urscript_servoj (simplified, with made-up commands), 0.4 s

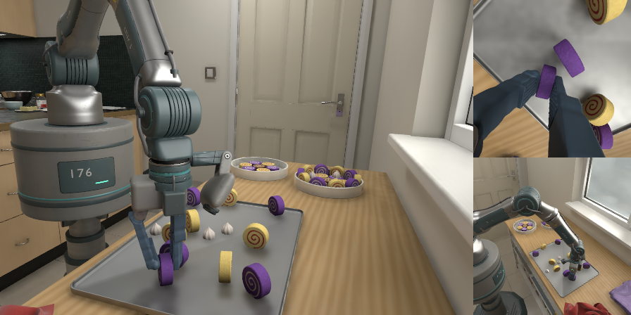R joints -4 56 87 0 37 18, 644 45 44, -1 0 -100, 24 97 0, 20. Torso joints 231. Base. Camera 1081 -135 335, -79 56 -23, 57 82 3
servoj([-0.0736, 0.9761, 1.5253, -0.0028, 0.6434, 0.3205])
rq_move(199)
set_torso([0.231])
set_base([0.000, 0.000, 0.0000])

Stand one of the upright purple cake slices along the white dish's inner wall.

servoj([-0.0721, 0.9581, 1.5306, -0.0028, 0.6561, 0.3189])
rq_move(201)
set_base([0.000, 0.000, -0.0001])
